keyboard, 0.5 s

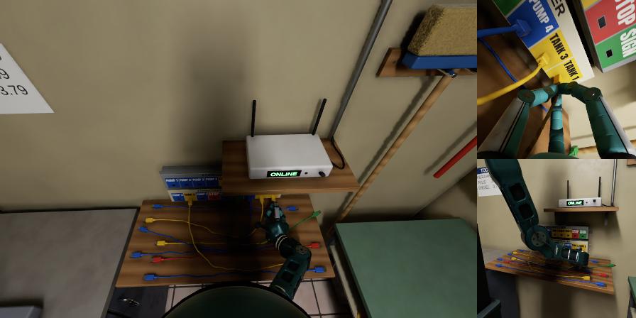R 153 780 459, 4 9 100, 87 -50 1, 0, tips 0 -5 153, 10 6 151, -7 4 153. Base. Camera 1733, 0 73 69, 100 0 0

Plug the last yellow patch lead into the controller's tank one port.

> d1 s15 z26 thumb 0 -25 4 index 17 9 4 middle -22 14 5 B 1 0 0.1
